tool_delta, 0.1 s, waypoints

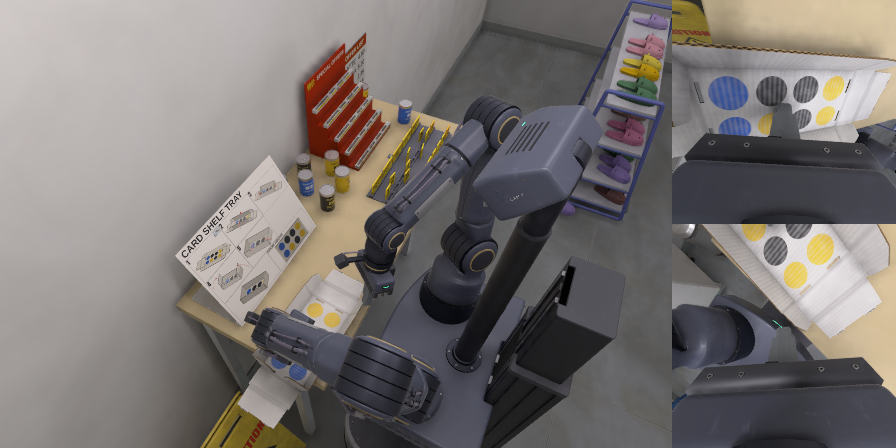R 59 946 509, -14 97 -20, -35 15 93, 0. L -96 1009 431, 18 94 29, 50 -35 79, 0. Base. Camera 1851, -1 79 62, 100 2 0

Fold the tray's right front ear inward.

R491498499502500494501 L501498504500500500500 B500500500
